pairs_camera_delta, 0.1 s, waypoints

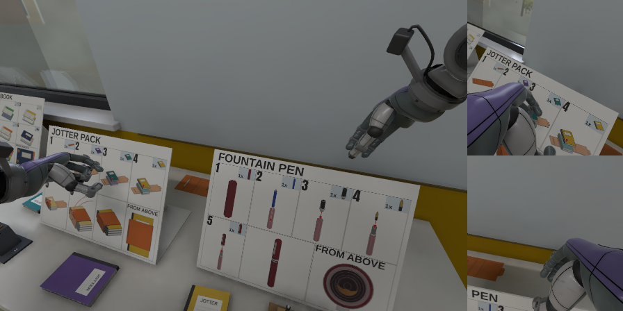R 237 -13 415, -44 76 48, 46 -28 85, 34, tips 15 23 124, 21 71 126, 4 73 125, -12 73 122. L -291 51 471, 69 36 63, 45 48 -75, 34, tips 15 -13 109, 15 -80 110, 6 -44 74, -10 -40 66. Base. Head 19 33. Camera 528, 0 -84 -54

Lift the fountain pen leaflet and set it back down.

R: position x=-30 y=-3 z=+16 rotation rx=-8.4 ry=-5.1 rz=-8.7 grip=+3 thumb thumb_x=+0 thumb_y=-2 thumb_z=+0 index index_x=+0 index_y=+1 index_z=+0 middle middle_x=+0 middle_y=-1 middle_z=+0 ring ring_x=+0 ring_y=+0 ring_z=+0 | L: position x=+1 y=-1 z=+0 rotation rx=+0.0 ry=-0.4 rz=-0.2 grip=+1 thumb thumb_x=+0 thumb_y=+0 thumb_z=+0 index index_x=+0 index_y=+0 index_z=+0 middle middle_x=+0 middle_y=+0 middle_z=-1 ring ring_x=+0 ring_y=+0 ring_z=+0 | base forward=+0 left=+0 turn_left=+0.0
